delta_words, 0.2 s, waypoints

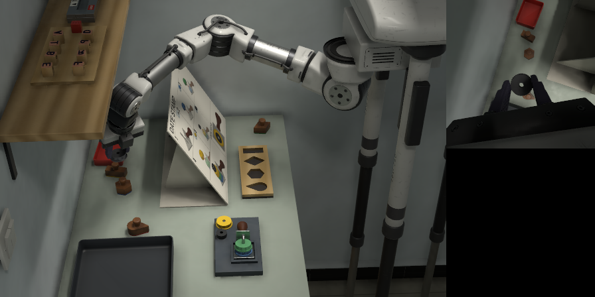R -305 1123 1494, -22 91 34, 86 1 52, 39. Base. Camera 1351, -2 60 80, 100 3 0

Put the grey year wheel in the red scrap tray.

R left 33 down 22 away 45 cw 1 close 11 B500500500
